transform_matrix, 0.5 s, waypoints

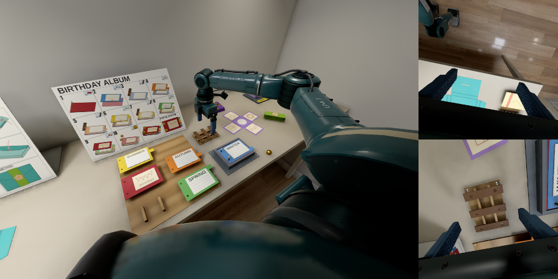R 543 -311 67, -1 0 -100, -100 0 1, 107. L 164 571 236, 0 0 -100, 0 100 0, 110. Base. Head -33 44. Camera 98 -44 472, 61 -39 -69, -54 -84 0
right matrix: -0.003 -1.000 -0.008 0.543 -1.000 0.003 -0.003 -0.311 0.003 0.008 -1.000 0.067; gripper: 0.107
left matrix: -1.000 0.000 0.000 0.164 0.000 1.000 0.000 0.571 0.000 0.000 -1.000 0.236; gripper: 0.110
base: 0.000 0.000 0.000
head: -0.570 0.769

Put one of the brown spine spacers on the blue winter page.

right matrix: 0.011 -1.000 -0.009 0.544 -1.000 -0.011 -0.003 -0.310 0.003 0.009 -1.000 0.023; gripper: 0.101
